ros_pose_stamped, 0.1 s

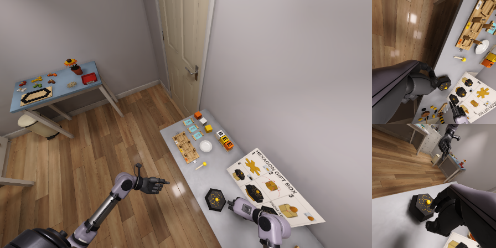R 279 -248 162, 5 -1 -100, 15 99 0, 29, tips 15 24 124, 22 69 125, 5 69 125, -11 40 66, -27 38 59. L 257 151 233, 26 -97 0, 0 0 100, 0, tips 33 -78 95, 26 -110 121, 5 -40 64, -11 -37 59, -27 -36 55. Base. Camera 224 24 996, 49 18 -85, 35 -94 0
right_pose: {position: {x: 0.2789, y: -0.2479, z: 0.1617}, orientation: {x: 0.074, y: 0.997, z: -0.003, w: 0.027}}
right_gripper: {position: 0.0294}
right_thumb: {thumb_x: 0.0147, thumb_y: 0.0245, thumb_z: 0.1244}
right_index: {index_x: 0.0225, index_y: 0.0691, index_z: 0.1255}
right_middle: {middle_x: 0.0050, middle_y: 0.0687, middle_z: 0.1252}
right_ring: {ring_x: -0.0113, ring_y: 0.0400, ring_z: 0.0660}
right_little: {little_x: -0.0270, little_y: 0.0376, little_z: 0.0595}
left_pose: {position: {x: 0.2571, y: 0.1511, z: 0.2329}, orientation: {x: 0.700, y: 0.091, z: 0.092, w: 0.702}}
left_gripper: {position: 0.0000}
left_thumb: {thumb_x: 0.0327, thumb_y: -0.0782, thumb_z: 0.0946}
left_index: {index_x: 0.0265, index_y: -0.1102, index_z: 0.1209}
left_middle: {middle_x: 0.0050, middle_y: -0.0403, middle_z: 0.0639}
left_ring: {ring_x: -0.0112, ring_y: -0.0374, ring_z: 0.0590}
left_little: {little_x: -0.0267, little_y: -0.0358, little_z: 0.0546}
base: {forward: 0.0000, left: 0.0000, turn_left: 0.000}

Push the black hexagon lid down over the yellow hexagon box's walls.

finished: true
